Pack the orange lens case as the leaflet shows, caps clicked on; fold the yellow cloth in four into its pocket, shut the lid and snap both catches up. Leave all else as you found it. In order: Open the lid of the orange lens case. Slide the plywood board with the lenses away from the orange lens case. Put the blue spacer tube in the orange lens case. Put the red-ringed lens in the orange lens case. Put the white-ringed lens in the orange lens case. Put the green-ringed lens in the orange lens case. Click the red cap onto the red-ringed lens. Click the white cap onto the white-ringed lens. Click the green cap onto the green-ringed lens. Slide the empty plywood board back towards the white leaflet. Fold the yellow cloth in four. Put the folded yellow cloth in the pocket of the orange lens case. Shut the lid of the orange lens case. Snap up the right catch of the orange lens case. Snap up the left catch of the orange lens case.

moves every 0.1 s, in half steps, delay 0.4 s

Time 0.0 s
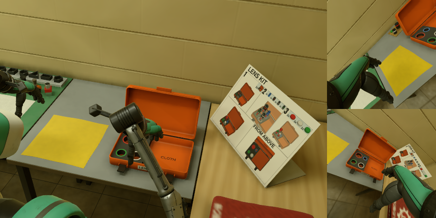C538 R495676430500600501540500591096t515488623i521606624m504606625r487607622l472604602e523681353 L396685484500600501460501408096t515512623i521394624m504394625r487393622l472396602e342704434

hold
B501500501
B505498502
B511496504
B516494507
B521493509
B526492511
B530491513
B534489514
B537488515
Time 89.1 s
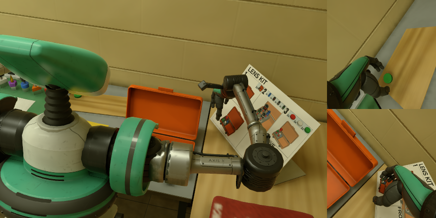C538 R564694502500600501496499600060t515509625i521584625m504584625r488585622l473587609e571656394 L412726580500600500436500423055t515488624i524418625m506418625r490460566l478461559e358660490

L503540503i500501500r500499500
L500524502t501486498i500508499m500507499r500500499l500500499
Lt500500501i500502500m500501500r500501500l500500501
Lt500497501i500506501m500506501
Lt500499501r500500501
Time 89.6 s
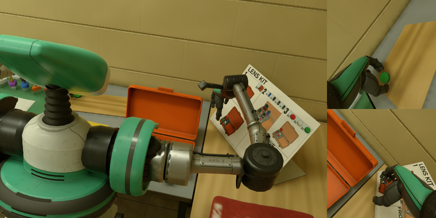C538 R564694502500600501496499600060t515509625i521584625m504584625r488585622l473587609e571656394 L413734581500600500436500423048t515484624i524421625m506421625r490459566l479461559e361663491

L498510499i500509500m500509500
Lt500496500i500507500m500505500
L497512497t500495500i500508499m500505500
Lt500497499i500503499m500501499
Lt501482495i499509498m500509497r500500498l500500498
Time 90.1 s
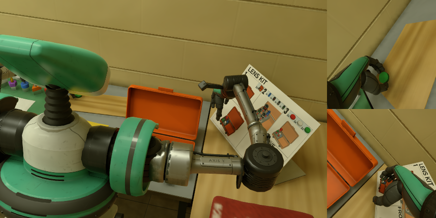C538 R564694502500600501496499600060t515509625i521584625m504584625r488585622l473587609e571656394 L413734581501600501437501423035t515477625i524425626m506429625r490460566l479461560e361663491

Lt503468488i498515496m499516494r500500497
L498512499t504460483i497520494m499519492r500500497l501500497
L497512497t504462484m499519492r500500497
L497494497i497521494m500520492r500500497l501499497
L497462497r500500497
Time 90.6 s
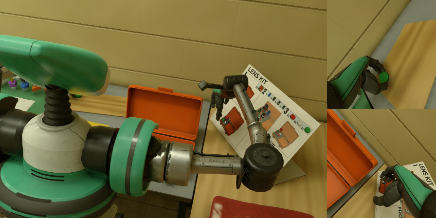C538 R564694502500600501496499600060t515509625i521584625m504584625r488585622l473587609e571656394 L413734581501600500437501423028t516474624i524431625m506431625r490460565l479461559e361664491

L507432486t503465485i498519494m500518492r500500497l500500498
L523424460t503469488i498516495m499515494r500500497l500500498
L541444431t502472490i498514496m500513495l500500498
L551468414t503475491i497513496r500499498l500499498e464458480
L554484407498500500500t502476492i497512496m500512495r500499498l500499498
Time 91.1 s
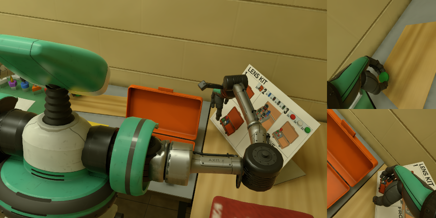C538 R564694502500600501496499600060t515509625i521584625m504584625r488585622l473587609e571656394 L413730581500600500436500423027t515474624i524432626m506432625r490460561l479460555e360662491

L555490405t502477493i498511497m499512496
L555490405t502476492i498512497r500499499
L555488405t503472490i498514496m500513495l500499499
L557488404t503471490m500514495r499498499e497486497
L557490404t504467487i498517494m500517493e502486500
